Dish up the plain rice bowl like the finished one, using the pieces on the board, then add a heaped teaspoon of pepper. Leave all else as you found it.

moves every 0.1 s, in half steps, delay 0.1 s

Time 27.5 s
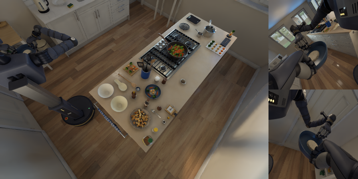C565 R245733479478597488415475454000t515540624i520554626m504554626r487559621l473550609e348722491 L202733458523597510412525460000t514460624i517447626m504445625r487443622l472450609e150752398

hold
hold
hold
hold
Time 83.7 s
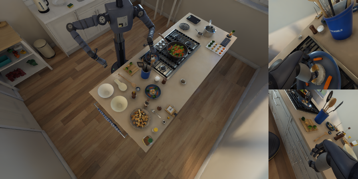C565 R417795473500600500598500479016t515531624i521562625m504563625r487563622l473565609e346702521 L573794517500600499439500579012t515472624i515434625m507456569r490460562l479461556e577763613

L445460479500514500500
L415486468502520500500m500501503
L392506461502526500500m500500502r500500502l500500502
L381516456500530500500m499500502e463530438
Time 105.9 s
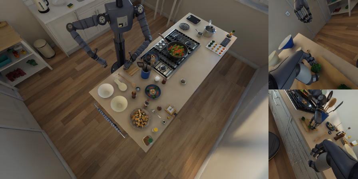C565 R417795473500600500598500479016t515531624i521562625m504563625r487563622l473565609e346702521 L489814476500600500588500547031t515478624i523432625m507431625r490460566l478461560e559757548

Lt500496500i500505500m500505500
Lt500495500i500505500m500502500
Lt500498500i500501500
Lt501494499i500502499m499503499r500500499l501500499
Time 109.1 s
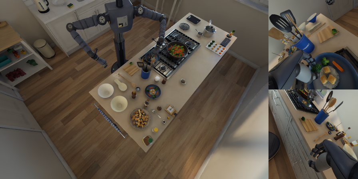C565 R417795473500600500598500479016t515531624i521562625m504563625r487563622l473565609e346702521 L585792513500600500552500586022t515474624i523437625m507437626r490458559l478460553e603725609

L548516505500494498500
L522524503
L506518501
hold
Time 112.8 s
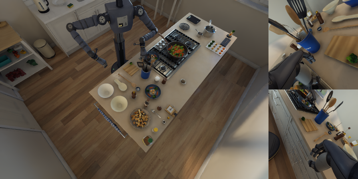C565 R417795473500600500598500479016t515531624i521562625m504563625r487563622l473565609e346702521 L532795504499600500465500593052t515487625i524420626m507419626r490460566l479461559e575765588

L385530482500452500500e373564427
L392528481500454500500e371548435
L407524485500460498500e394526444
L429520488500470498500e422512457
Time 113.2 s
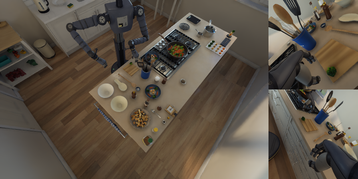C565 R417795473500600500598500479016t515531624i521562625m504563625r487563622l473565609e346702521 L509801500500600500435500576052t515487625i524420626m507419626r490460566l478461560e549776574

L457522492500482500500
L480528497
L496522501
L500510500
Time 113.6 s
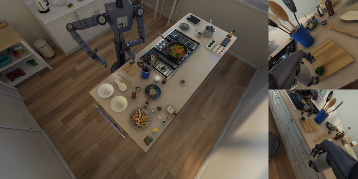C565 R417795473500600500598500479016t515531624i521562625m504563625r487563622l473565609e346702521 L503807499500600500429500570052t515487625i524420626m507419626r490460566l478461560e542777571

L500502500
hold
Lt500498500i500502500m500503500
L502508500t500495500i500505500m500506500
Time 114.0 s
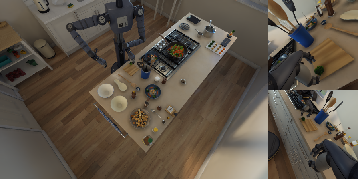C565 R417795473500600500598500479016t515531624i521562625m504563625r487563622l473565609e346702521 L503807499500600500429500570051t515486625i524420626m507420626r490460566l478461560e542777572

L503520503i500505500
L501526504t500495500i500506500m500506500
L500526502t500496500i500506500m500506500
L500520500t500495500i500506500m500506500
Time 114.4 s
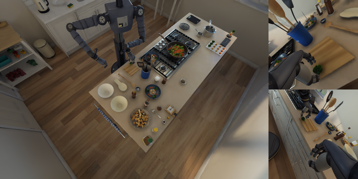C565 R417795473500600500598500479016t515531624i521562625m504563625r487563622l473565609e346702521 L503812499500600500429500570036t515480625i524429626m507429626r490460566l478461560e542778573

L500514500t500495500i500507500m500506500
Lt500495500i500507500m500506500
L502502500t500495500i500507500m500506500
Lt500495500i500507500m500506500
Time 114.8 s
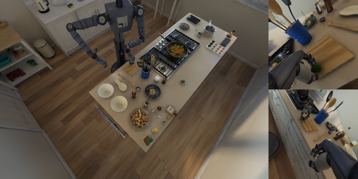C565 R417795473500600500598500479016t515531624i521562625m504563625r487563622l473565609e346702521 L503814499500600500429500570026t515476625i524436626m507435626r490460566l478461560e542778574

Lt500497499i500502499m499502499
Lt500492498i499503498m499503498r500500498l501500498
Lr500500497
Lt501491498i499504499m500504499l501500497
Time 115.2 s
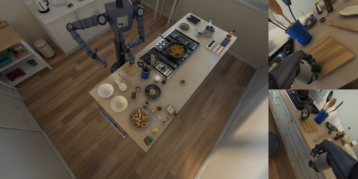C565 R417795473500600500598500479016t515531624i521562625m504563625r487563622l473565609e346702521 L503814499500600500429500570024t515475624i524437625m506435625r490460564l479461558e542778574

Lr500500497
Lr500500497l500500498
hold
Lt500493499i500504499r500499498l500499498
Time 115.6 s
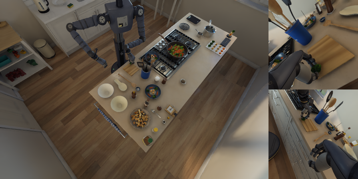C565 R417795473500600500598500479016t515531624i521562625m504563625r487563622l473565609e346702521 L503814499500600500429500570023t515474624i524437625m506436626r490460561l479461556e542778574

hold
hold
L500492500
L500480500
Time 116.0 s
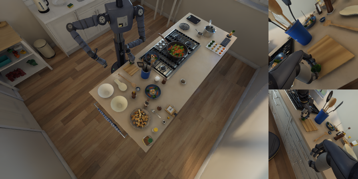C565 R417795473500600500598500479016t515531624i521562625m504563625r487563622l473565609e346702521 L503813499500600500429500570022t515474625i524437625m506436626r490459560l479460555e542778574

L500462500e503494486
L500446500500498500500e503492480
L514440509500494500500
L537442519500488500500
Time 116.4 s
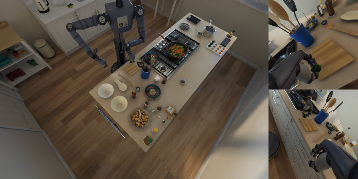C565 R417795473500600500598500479016t515531624i521562625m504563625r487563622l473565609e346702521 L504802500500600500428500569022t515474625i524438625m506436626r490459560l479460555e543776571

L566454534500480500500
L592468546500472500500e497522567
L605478553500466498500e464532594
L608484558500464498500e459526589
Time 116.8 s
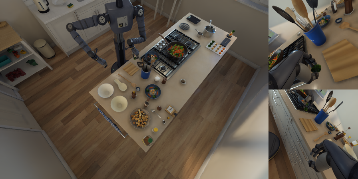C565 R417795473500600500598500479016t515531624i521562625m504563625r487563622l473565609e346702521 L522794509499600500416500553022t515474625i524438625m506436626r490459560l479460555e542780583

L608486556500466498500e473514574
L609490554500466498500e486508560
L611494554500464498500e498502551
L611498554502464499500e508498545
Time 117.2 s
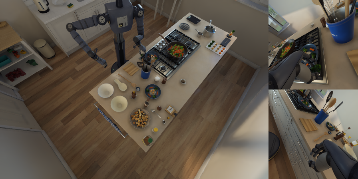C565 R417795473500600500598500479016t515531624i521562625m504563625r487563622l473565609e346703521 L549792522499600500404500526021t515474624i524438625m506436626r490459560l479460555e539782598

L607500554500466498500e516494539
L603500553500468498500e501498533
L588502545500470498500e489502522
L569506537500474498500
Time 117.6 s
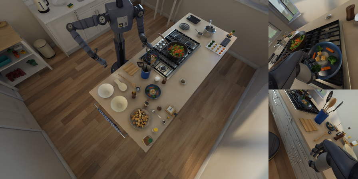C565 R417795473500600500598500479016t515531624i521562625m504563625r487563622l473565609e346702521 L569792533500600499400500503021t515473624i524438625m506436626r490459560l479460555e539782605

L546514523500484498500
L524522512
L509520504500498500500
L501510502
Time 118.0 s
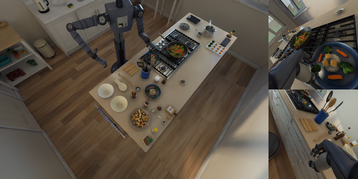C565 R417795473500600500598500479016t515531624i521562625m504563625r487563622l473565609e346702521 L574795536500600500400500498021t515473624i524438625m506436626r490459560l479460555e539781608

hold
hold
L500516498
L502534499502502500500
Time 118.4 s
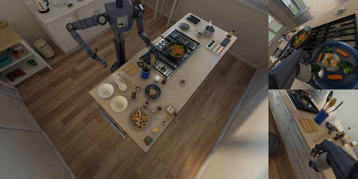C565 R417795473500600500598500479016t515531624i521562625m504563625r487563622l473565609e346702521 L574797535500600500400500498021t515473624i524438625m506436626r490459560l479460555e539781609

L502538499
L500530500
L500522500
L500514500
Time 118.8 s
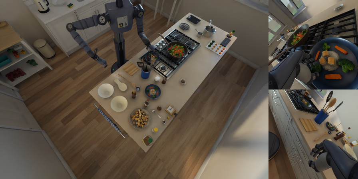C565 R417795473500600500598500479016t515531624i521562625m504563625r487563622l473565609e346702521 L574804535500600500400500499021t515473624i524438625m506436626r490459560l479460555e537781611

hold
hold
hold
R515498506 Lt500497499i499502499m500502499
R530498511500498500500 L500498500t500499500i500500501m500501500
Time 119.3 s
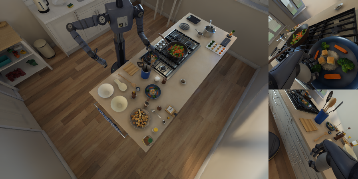C565 R417795473500600500598500479016t515531624i521562625m504563625r487563622l473565609e346703520 L574805535500600500400500499021t515473624i524438625m506436626r490459560l479460555e537781611

R542498514499496498500 L500496500t500501500i500498500m500498500
R550498516 L500490500t500503500i500497500m500497500
R558496517500496498500 L500478500t500504500i500496499m500495500
R565496519501494496500 L502464500t500507500i500491500m500492500r500500502l500500501
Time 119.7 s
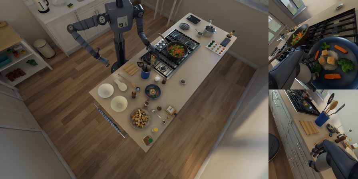C565 R427794476501600500598499481016t515531624i521562625m504563625r487563622l473565609e347707518 L574803535500600500400500499026t515476625i524435625m506434626r490459560l479460555e537781610

R571496523499494496500 L502446500t500503500r500501503l500501502e520500478
R573496523499496496500 L500434498500502500500r500502503l500501504e523498471
R575496524499496496500 L505440497500512500500r500501503e512500476
R572496525499494496500 L512456494499524498500e504500491
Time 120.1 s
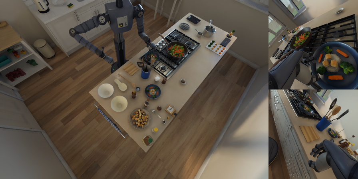C565 R443793481504600500599496485016t515531624i521562625m504563625r487563622l473565609e351716513 L575791535500600500400500501038t515480625i524427626m506427626r490460563l478461557e541781605

R572496525499494496500 L512476493499540498500r500500502l500500501e512496521
R572496525501494496500 L512494494497552497500r500499502e526488549
R575496524501494496500 L515502495497556497500e536482564
R575496524499494496500 L518504494497556497500l501500501e540476565
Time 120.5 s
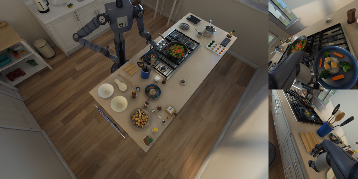C565 R458793486507600500599493489016t515531624i521562625m504563625r487563622l473565609e359727507 L577787534502600498405502533038t515480625i524427626m506427626r490460566l478461559e546779613

R575496524499494496500 L518504492495556497500e542470565
R573496523499494496500e550544473 L516504491495556497500e547466564
R573496523499494496500e553542473 L516504493495556497500
R573496523499494496500 L516504493497556497500
